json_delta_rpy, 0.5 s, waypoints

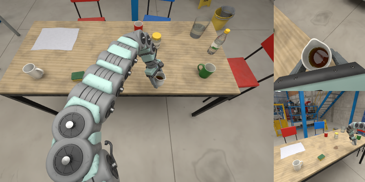R 675 112 853, -2 -48 -88, -100 5 0, 75. Base. Camera 272 32 1535, 36 22 -91, 53 -85 0

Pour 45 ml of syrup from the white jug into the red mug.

{"arm": {"position": {"x": 0.9, "y": -0.1, "z": 57.0}, "rotation": {"roll": -1.4, "pitch": 0.0, "yaw": -0.5}, "grip": 0.59}, "base": {"forward": 0.3, "left": 0.1, "turn_left": 0.0}}
